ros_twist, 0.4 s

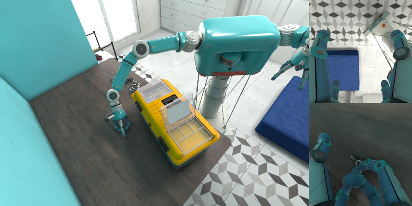R 498 -679 14, 57 19 -80, -75 -27 -60, 42, tips 0 -73 123, 5 0 119, 0 -17 79, -7 0 120. L 388 143 282, 0 0 -100, 0 -100 0, 126, tips 0 73 123, 73 0 123, 0 -73 123, -73 0 123. Camera 948 -424 799, -64 -8 -77, -3 100 -8

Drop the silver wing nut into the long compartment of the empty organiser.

right_twist: {linear: {x: -0.002, y: 0.000, z: 0.022}, angular: {x: 0.00, y: 0.00, z: 0.00}}
right_gripper: {position: 0.042}
right_thumb: {thumb_x: 0.000, thumb_y: 0.000, thumb_z: 0.000}
right_index: {index_x: -0.004, index_y: 0.000, index_z: -0.002}
right_middle: {middle_x: 0.000, middle_y: 0.000, middle_z: 0.000}
right_ring: {ring_x: 0.004, ring_y: 0.000, ring_z: -0.002}
left_twist: {linear: {x: 0.000, y: 0.000, z: 0.000}, angular: {x: 0.00, y: 0.00, z: 0.00}}
left_gripper: {position: 0.126}
left_thumb: {thumb_x: 0.000, thumb_y: 0.000, thumb_z: 0.000}
left_index: {index_x: 0.000, index_y: 0.000, index_z: 0.000}
left_middle: {middle_x: 0.000, middle_y: 0.000, middle_z: 0.000}
left_ring: {ring_x: 0.000, ring_y: 0.000, ring_z: 0.000}
